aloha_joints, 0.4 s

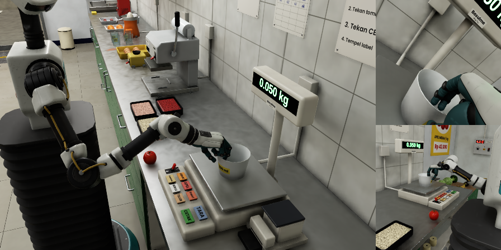R joints 14 42 107 25 -62 23, 550 -441 172, 34 -6 -94, 92 -17 35, 23, tips 15 28 124, 24 66 126, 7 66 125, -10 42 64, -21 39 58. Torso joints 390. Camera 154 -1272 819, 28 82 -49, 95 -32 0
[0.246, 0.738, 1.860, 0.437, -1.075, 0.403, 0.24, 0.015, 0.028, 0.124, 0.024, 0.066, 0.126, 0.007, 0.066, 0.125, -0.010, 0.042, 0.064, -0.021, 0.039, 0.058, 0.390]

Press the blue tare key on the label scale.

[0.308, 0.696, 1.906, 0.329, -1.236, 0.491, 0.24, 0.015, 0.027, 0.124, 0.024, 0.067, 0.126, 0.007, 0.065, 0.125, -0.010, 0.041, 0.065, -0.021, 0.039, 0.059, 0.390]
